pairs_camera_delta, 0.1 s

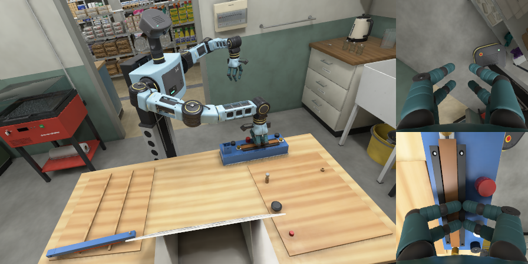R 311 57 1026, 15 79 59, -11 -58 81, 0, tips 19 -8 109, 19 9 109, -19 9 109, -19 -8 109. L 244 -354 1314, 14 79 59, -62 54 -57, 24, tips 18 20 131, 19 -20 131, -19 -19 131, -19 20 131. Base. Camera 770, -14 -79 -60

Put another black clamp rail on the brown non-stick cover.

R: position x=+1 y=+0 z=+0 grip=+12 thumb thumb_x=+0 thumb_y=-9 thumb_z=+0 index index_x=+0 index_y=+8 index_z=+0 middle middle_x=+0 middle_y=+8 middle_z=+0 ring ring_x=+0 ring_y=-9 ring_z=+0 | L: position x=+1 y=+0 z=+0 rotation rx=+0.1 ry=+0.0 rz=+0.0 grip=-1 index index_x=+0 index_y=+0 index_z=+0 middle middle_x=+0 middle_y=+0 middle_z=+0 ring ring_x=+0 ring_y=-1 ring_z=+0 | base forward=+0 left=+0 turn_left=+0.0
